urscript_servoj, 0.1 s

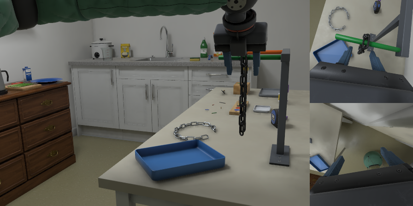R joints 113 8 -95 67 -68 96 -120, 859 140 1198, 0 0 -100, 0 -100 0, 110. L joints 128 67 -124 100 68 -86 85, 807 627 1083, 32 47 -82, 82 -57 -1, 52. Torso joints 582. Camera 446 -67 1173, 19 96 -22, 98 -20 -3
servoj([1.9778, 0.1313, -1.6663, 1.1751, -1.1888, 1.6830, -2.0947]) # right
rq_move(0) # right
servoj([2.2265, 1.1742, -2.1562, 1.7462, 1.1914, -1.4978, 1.4857]) # left
rq_move(134) # left
set_torso([0.582])

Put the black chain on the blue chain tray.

servoj([1.9779, 0.1320, -1.6661, 1.1759, -1.1886, 1.6829, -2.0944]) # right
servoj([2.2032, 1.1758, -2.1564, 1.7306, 1.1812, -1.4753, 1.4823]) # left
rq_move(141) # left
